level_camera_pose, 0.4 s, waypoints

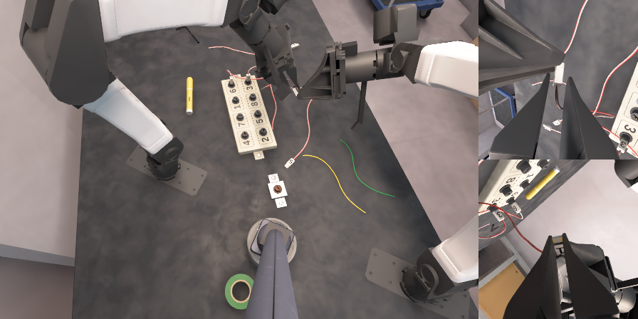R 145 469 393, -93 35 14, -28 -42 -86, 10. L 122 456 405, 58 80 11, -81 59 -3, 17. Camera 593, 0 90 44, 100 0 0
R536617348407535514472458414010 L530614351558580511419559497017

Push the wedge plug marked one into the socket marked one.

R536617348407535514472458414000 L530614351558580511419559497013
